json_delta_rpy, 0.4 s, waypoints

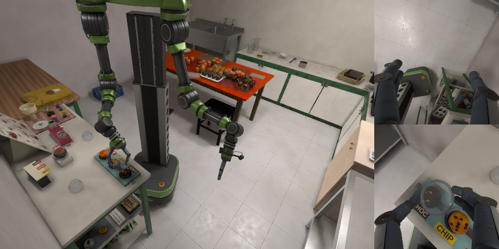R 502 0 123, 50 14 -85, 28 -96 1, 61, tips 0 -40 145, 12 37 147, -12 40 146. L 439 592 168, 3 1 -100, 96 -28 2, 126, tips 0 75 145, 12 -74 147, -12 -74 147. Base. Camera 1157 468 1022, -77 -10 -63, -18 98 5

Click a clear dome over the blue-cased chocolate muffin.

{"right": {"position": {"x": -3.9, "y": 21.7, "z": -12.0}, "rotation": {"roll": 0.4, "pitch": -0.1, "yaw": 0.3}, "grip": 0.37, "thumb": {"thumb_x": 0.0, "thumb_y": 6.5, "thumb_z": -0.5}, "index": {"index_x": 0.0, "index_y": -4.2, "index_z": -0.3}, "middle": {"middle_x": 0.0, "middle_y": -8.3, "middle_z": -0.8}}, "left": {"position": {"x": -0.6, "y": -1.0, "z": 0.9}, "rotation": {"roll": 0.0, "pitch": -0.1, "yaw": 0.0}}, "base": {"forward": 0.1, "left": 0.1, "turn_left": 0.0}}
